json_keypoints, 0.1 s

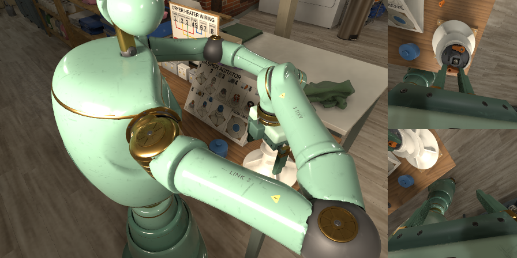R 310 -243 369, 0 0 -100, 0 -100 0, 110. L 480 -94 249, 0 0 -100, 36 -93 0, 26. Base. Camera 14 -573 850, 23 69 -68, 93 -36 -5
{"right": {"points": [309.9, -242.6, 488.6, 309.5, -177.6, 368.7, 309.6, -307.6, 368.6]}, "left": {"points": [479.7, -93.9, 368.9, 488.1, -115.1, 248.9, 471.5, -71.9, 249.0]}, "base": [0.0, 0.0, 0.000]}

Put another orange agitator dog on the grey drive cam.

{"right": {"points": [309.9, -242.5, 488.7, 309.5, -177.4, 368.7, 309.7, -307.4, 368.7]}, "left": {"points": [479.7, -94.2, 364.4, 483.5, -103.2, 244.4, 476.2, -84.3, 244.5]}, "base": [-0.3, 0.1, 0.000]}
